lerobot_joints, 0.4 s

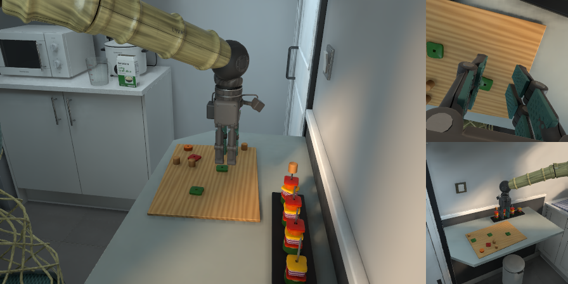R joints 127 39 37 87 -58 -67 49, 835 -350 140, 0 0 -100, -37 -93 0, 39. Torso joints 686. Camera 637 -1072 525, 20 88 -43, 98 -22 1
{"j1.pos": 126.5, "j2.pos": 39.2, "j3.pos": 37.3, "j4.pos": 86.6, "j5.pos": -58.2, "j6.pos": -67.4, "j7.pos": 49.4, "grip.pos": 34, "t1.pos": 685.6}

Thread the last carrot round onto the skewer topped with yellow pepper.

{"j1.pos": 125.3, "j2.pos": 34.0, "j3.pos": 38.4, "j4.pos": 91.7, "j5.pos": -58.0, "j6.pos": -62.9, "j7.pos": 57.9, "grip.pos": 34, "t1.pos": 684.9}
